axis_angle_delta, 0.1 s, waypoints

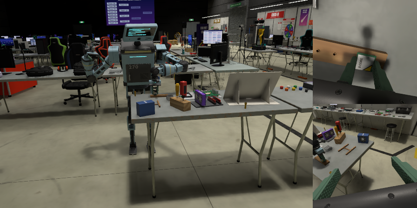R 319 -388 356, 78 50 -36, 59 -79 18, 110. L 429 135 40, 0 -1 -100, -3 -100 1, 34. Base. Camera 2566 -87 611, -95 10 -30, 12 99 -2

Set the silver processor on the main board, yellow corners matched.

right position: 0.0 0.0 0.0; rotation: -0.88 0.45 -0.12 0.1
left position: 0.0 0.0 1.5; rotation: 0.76 -0.20 -0.62 0.5; gripper: 0.0
base: 0.0 0.0 0.0
